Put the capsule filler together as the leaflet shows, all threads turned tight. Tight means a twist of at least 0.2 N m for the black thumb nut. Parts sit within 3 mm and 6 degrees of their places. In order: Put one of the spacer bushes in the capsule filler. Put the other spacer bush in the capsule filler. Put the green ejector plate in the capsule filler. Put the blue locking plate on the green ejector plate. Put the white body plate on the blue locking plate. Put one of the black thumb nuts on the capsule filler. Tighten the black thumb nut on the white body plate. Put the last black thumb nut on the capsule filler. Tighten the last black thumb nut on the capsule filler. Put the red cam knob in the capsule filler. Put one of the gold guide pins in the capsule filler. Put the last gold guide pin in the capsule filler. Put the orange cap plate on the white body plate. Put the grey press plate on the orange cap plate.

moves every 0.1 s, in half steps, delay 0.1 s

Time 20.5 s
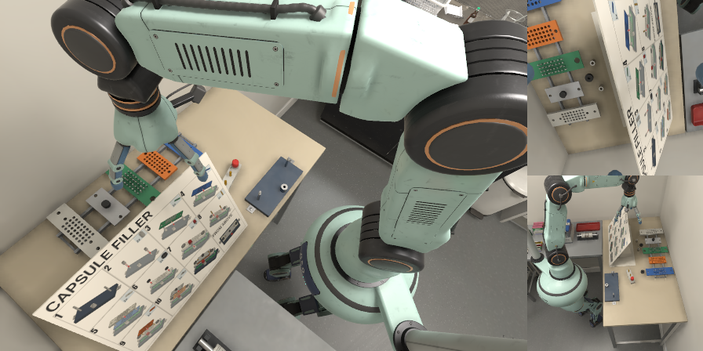C561 R465608315500600500518500402142t500418647i571541647m429541647e548538292

hold
hold
hold
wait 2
R483506510500502500500t500508500i493496500m507496500
R462512522t500512500i490494500m510494500
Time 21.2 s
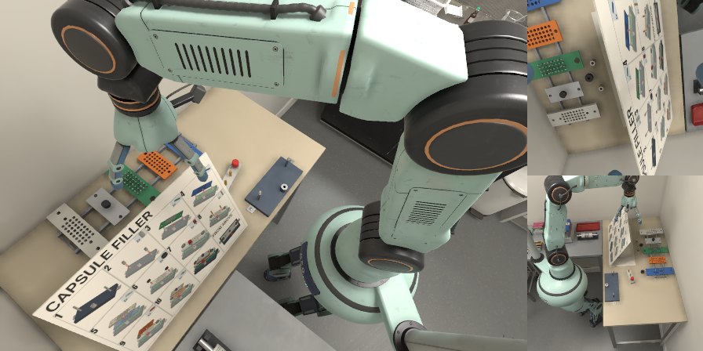C561 R465608315500600500518500402142t500418647i571541647m429541647e548538292

R449520529498504499500t500511500i490495500m510495500
R445526532498506499500t500508499i491495499m509495499
R443532530498506499500t500506500i491495500m509495500
R446534530500506500500t500505500i491494500m509494500
R450540528500506500500t500506500i490494500m510494500
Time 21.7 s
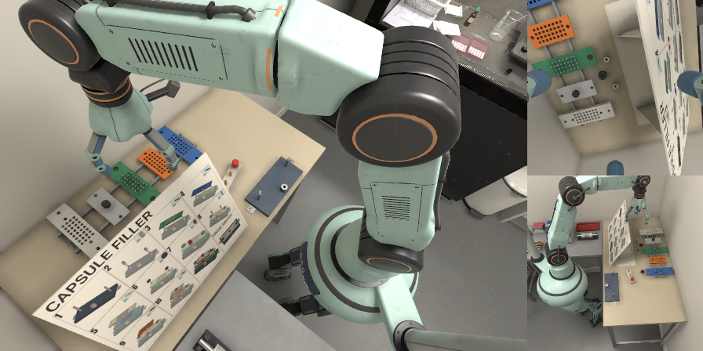C561 R452613322502600499514499401114t500433647i556532647m444532647e534544298

R452546525498506499500t500507500i490494500m510494500
R459554522498506499500t500508500i490494500m510494500
R465560517500506500500t500508500i490494500m510494500
R476564510500508500500t500508500i490494500m510494500
R484568505498508499500t500508500i489494500m511494500
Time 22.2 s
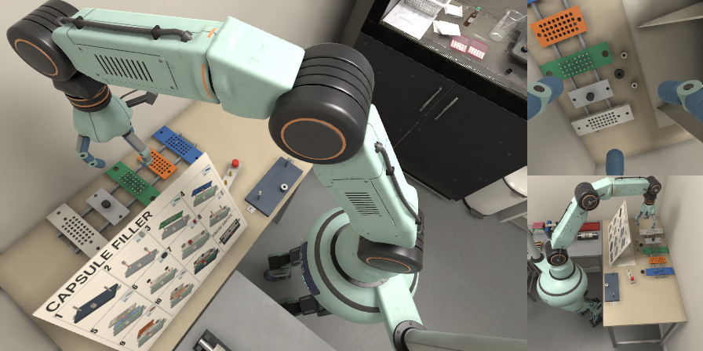C561 R440627328503600498508498400085t500444647i541524647m459524647e520555303

R494568501498508499500t500508500i489494500m511494500
R501570498500506497500t500511500i489494500m511494500
R505570494501506498500t500512500i489494500m511494500
R509570491500506500500t500512500i495497500m505497500
R510568490498508499500t500512500i495497500m505497500
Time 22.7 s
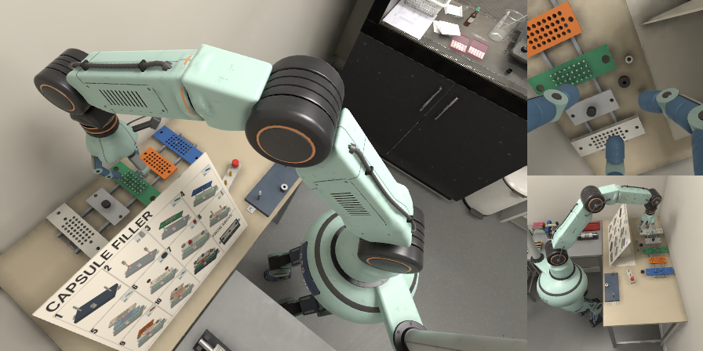C561 R439646328505600497501497400051t500459647i526515647m474515647e515560305

R510570490498508499500t500513500i497498500m504498500
R510572490498506499500t500504499i494496498m506496498
R511570491498506499500t500515494i478487489m522488489
R511568491500506497500t500506498i493496497m507496497
R511568491501504498500t500515494i485492491m515491491
